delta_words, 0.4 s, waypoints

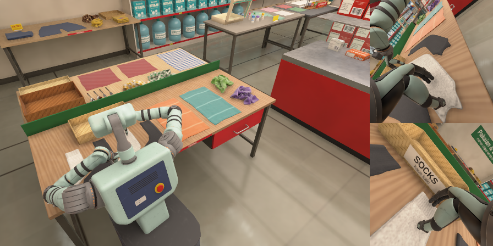R -418 1038 1151, 0 100 0, -65 0 76, 50, tips 13 8 105, 18 70 106, 4 70 105. L -387 1037 859, 0 100 0, -36 0 -93, 50, tips 13 -8 105, 18 -70 105, 4 -71 105. Base. Camera 1814, 0 64 77, 100 0 0

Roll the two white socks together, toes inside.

R down 11 open 1t500499500i500500500m500500500 L right 2 down 13 away 2 open 1t500500500i500500500m500500500 B500500500
